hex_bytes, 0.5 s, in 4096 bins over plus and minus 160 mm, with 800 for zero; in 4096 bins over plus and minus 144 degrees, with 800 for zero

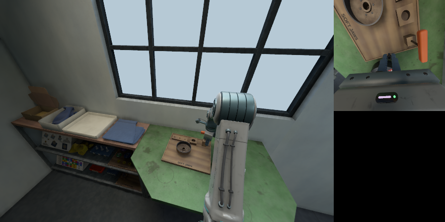R 269 609 570, 0 100 1, 51 -1 86, 12. Base. Camera 735, 0 53 85, 100 0 0

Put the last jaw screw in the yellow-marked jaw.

24B6EF77D801801822FF9800800800
